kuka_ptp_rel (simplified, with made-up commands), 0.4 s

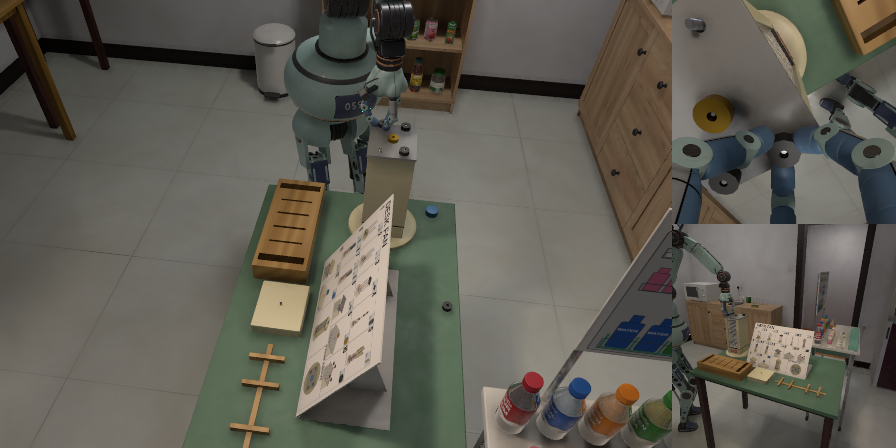R joints 14 16 114 2 44 170, 420 -108 313, 2 -1 -100, -100 9 -2, 18, tips 0 -17 146, 14 8 145, -16 8 145. Torso joints 315. Base. Camera 1316 -690 1041, -62 32 -72, 44 90 3

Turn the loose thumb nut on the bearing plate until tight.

PTP_REL {A1 -0.07, A2 -0.26, A3 0.12, A4 0.19, A5 0.10, A6 -8.72}
GRIP(4.1)
SET_thumb({thumb_x 0.0, thumb_y -6.5, thumb_z 3.0})
SET_index({index_x 9.9, index_y 2.8, index_z 4.4})
SET_middle({middle_x -8.2, middle_y 6.3, middle_z 4.6})
